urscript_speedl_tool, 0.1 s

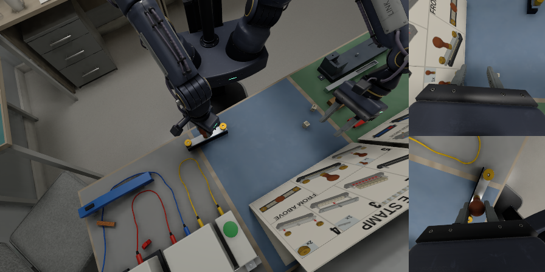R -73 622 282, 0 100 0, -79 0 62, 34. L 311 573 255, -41 85 -34, -43 15 89, 48. Camera 705, -11 92 38, 99 12 0

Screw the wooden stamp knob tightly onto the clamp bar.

speedl(in_tool([0.000, 0.000, 0.000, 0.00, 0.00, 0.00]), a=5) # right
rq_move(141) # right
speedl(in_tool([0.000, 0.000, 0.000, 0.00, 0.00, 0.00]), a=5) # left
rq_move(144) # left
